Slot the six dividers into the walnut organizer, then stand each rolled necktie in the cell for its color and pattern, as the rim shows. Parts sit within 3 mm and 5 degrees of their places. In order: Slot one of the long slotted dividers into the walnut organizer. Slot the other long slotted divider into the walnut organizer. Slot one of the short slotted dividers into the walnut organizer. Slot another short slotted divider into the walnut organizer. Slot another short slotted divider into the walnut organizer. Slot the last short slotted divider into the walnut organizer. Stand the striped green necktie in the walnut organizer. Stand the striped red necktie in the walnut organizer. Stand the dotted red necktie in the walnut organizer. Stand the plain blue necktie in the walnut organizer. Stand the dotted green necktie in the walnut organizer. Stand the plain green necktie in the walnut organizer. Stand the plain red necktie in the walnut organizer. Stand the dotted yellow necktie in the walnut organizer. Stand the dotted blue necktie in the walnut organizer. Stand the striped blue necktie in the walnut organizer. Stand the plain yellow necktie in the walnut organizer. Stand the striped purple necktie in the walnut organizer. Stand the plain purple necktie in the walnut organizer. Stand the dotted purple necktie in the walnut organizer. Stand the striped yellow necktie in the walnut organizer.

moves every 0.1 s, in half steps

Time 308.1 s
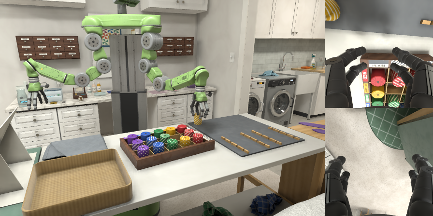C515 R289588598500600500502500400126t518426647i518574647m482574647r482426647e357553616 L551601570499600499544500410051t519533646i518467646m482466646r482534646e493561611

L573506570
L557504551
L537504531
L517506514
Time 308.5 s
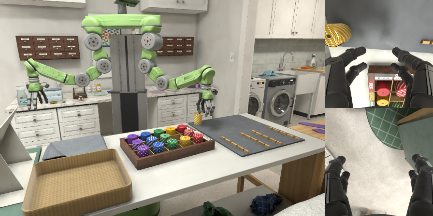C515 R289588599500600500502500400126t518426647i518574647m482574647r482426647e357553616 L561601581499600499544500410051t519533646i518467646m482466646r482534646e497560612

hold
hold
hold
hold
hold
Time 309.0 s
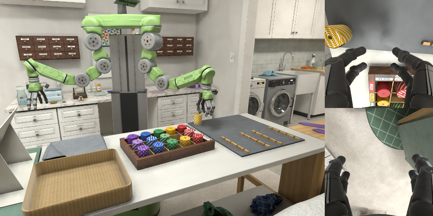C515 R289588598500600500502500400126t518426647i518574647m482574647r482426647e357553616 L561601581500600500544500410051t519533646i518467646m482466646r482534646e497560612

L503506497
hold
L502506496
L502506496
hold
B499500500
B492498500
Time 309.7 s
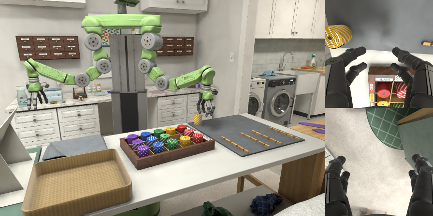C515 R289588599500600500502500400126t518426647i518574647m482574647r482426647e357553616 L561601581500600500544500410051t519533646i518467646m482466646r482534646e497560612

B479495500
B465491499
B455489499
B449487499
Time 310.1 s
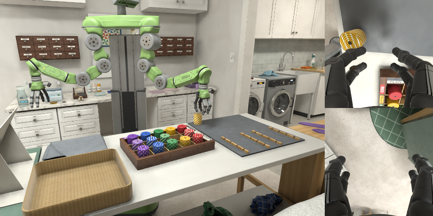C515 R285588614500600500502500400126t518426647i518574647m482574647r482426647e354553629 L558602596500600500544500410051t519533646i518467646m482466646r482534646e494560625

B449487499
B456489499
B467492499
B481495500
